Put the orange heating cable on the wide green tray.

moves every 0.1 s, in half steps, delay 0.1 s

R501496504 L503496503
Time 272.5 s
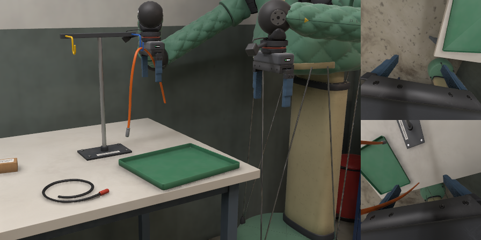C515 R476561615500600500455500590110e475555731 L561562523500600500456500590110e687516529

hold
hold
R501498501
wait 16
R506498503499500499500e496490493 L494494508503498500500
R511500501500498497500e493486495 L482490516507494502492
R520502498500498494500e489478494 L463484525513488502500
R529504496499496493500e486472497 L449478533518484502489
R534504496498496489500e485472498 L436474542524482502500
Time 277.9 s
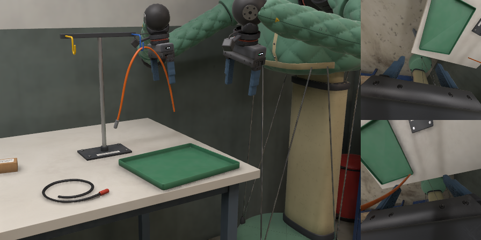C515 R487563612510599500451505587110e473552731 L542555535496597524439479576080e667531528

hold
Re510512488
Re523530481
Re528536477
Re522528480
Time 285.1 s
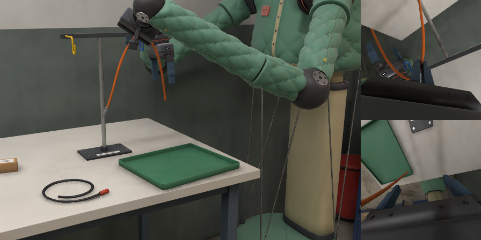C515 R487563612510599500451505587110e478558728 L462528582466550580418443501005e594556547

L552512447491498502500
L564530452486496502500
L573540455483496502500
L577546457481498503500
L578550458480498502500
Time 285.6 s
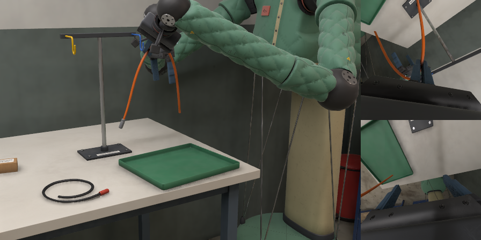C515 R487563612510599500451505587110e478558728 L478535567463558573419442505005e611555540

L581552458479496503500
L581550458480496505500
L580550457479496503500
L578548458480496502500
L571544462483496502500
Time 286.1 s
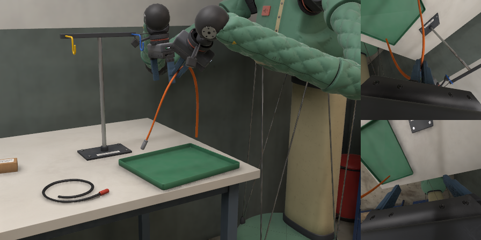C515 R487563612510599500451505587110e478558728 L500550555458569558421441513005e639553535

L562538467484498504500
L543524479489498502500
L526512487492498500500
L512504495
L504500502
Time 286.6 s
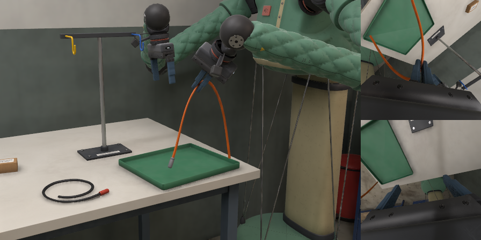C515 R487563612510599500451505587110e478558729 L512558548456575550421441518005e658548533

hold
hold
hold
hold
hold
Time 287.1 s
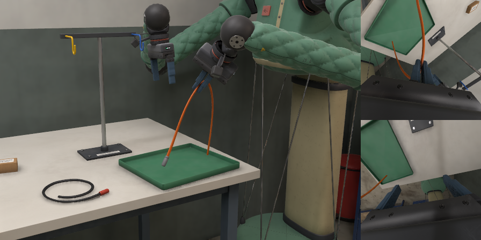C515 R487563612510599500451505587110e478558728 L513558548456575550421441518005e659548533

L500496503
hold
hold
hold
hold
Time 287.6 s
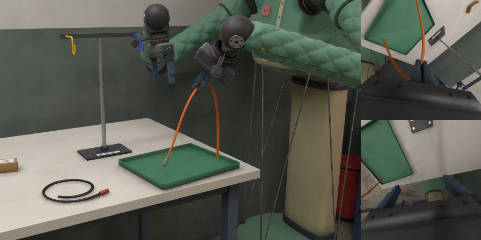C515 R487563612510599500451505587110e478558729 L512558548456575550421441518005e659548533

hold
hold
hold
hold
hold
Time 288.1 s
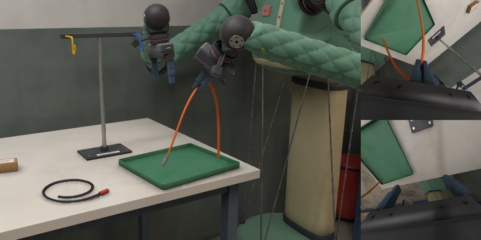C515 R487563612510599500451505587110e478558729 L512558548456575550421441518005e659548533

hold
hold
hold
hold
hold
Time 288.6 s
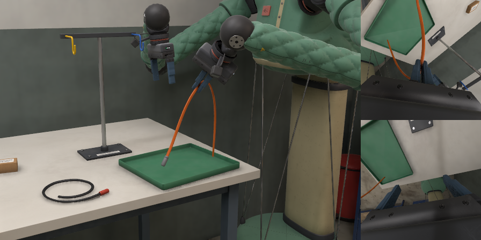C515 R487563612510599500451505587110e478558729 L512558548456575550421441518005e659548533

hold
hold
hold
hold
hold
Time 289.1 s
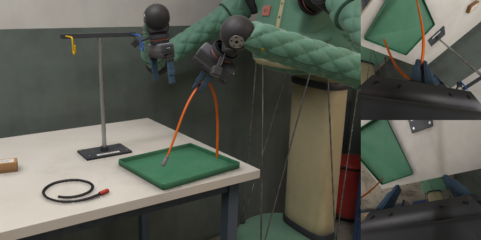C515 R487563612510599500451505587110e478558729 L512558548456575550421441518005e659548533

hold
hold
hold
hold
hold
